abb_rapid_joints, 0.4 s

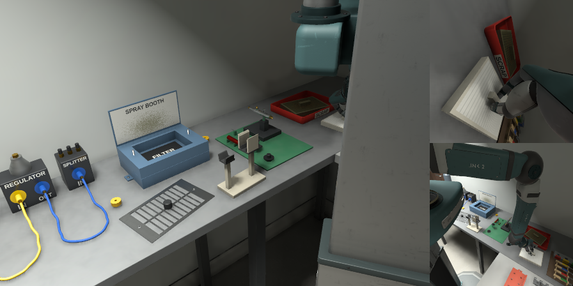R joints -15 86 98 -52 -48, 556 114 33, 43 -35 -83, 63 78 0, 3, tips 15 33 124, 16 58 126, 6 44 68. Torso joints 950. Camera -653 119 590, 80 33 -49, 35 -93 -7
MoveAbsJ [-14.6,85.9,97.6,-51.8,-47.9], vmax, fine, tool0;
g_MoveTo 3.3;
Set_thumb [15.0,32.6,124.5];
Set_index [15.7,58.2,125.7];
Set_middle [6.4,43.6,68.2];
Set_torso [950.5];

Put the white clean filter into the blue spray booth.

MoveAbsJ [-12.7,83.0,98.4,-44.2,-34.9], vmax, fine, tool0;
g_MoveTo 0.0;
Set_thumb [15.6,37.8,123.1];
Set_index [16.3,53.4,124.3];
Set_middle [6.4,43.5,67.8];
